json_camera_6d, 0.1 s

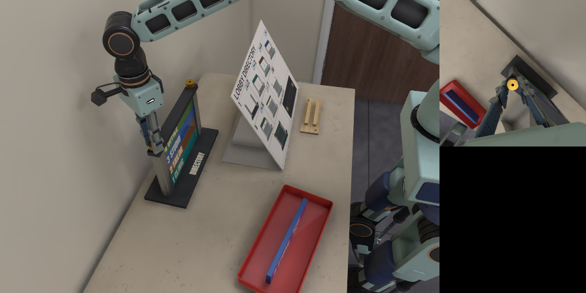R -163 -13 836, 6 69 72, -64 -53 56, 25. Base. Camera 812, -7 -69 -72
{"arm": {"position": [-0.163, -0.013, 0.836], "rotation": [-0.762, 0.498, -0.413, -0.644, -0.526, 0.556], "gripper": 0.025}, "base": [0.000, 0.000, 0.000]}

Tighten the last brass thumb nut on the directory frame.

{"arm": {"position": [-0.163, -0.013, 0.836], "rotation": [-0.977, 0.191, -0.094, -0.202, -0.697, 0.688], "gripper": 0.016}, "base": [0.000, 0.000, 0.000]}
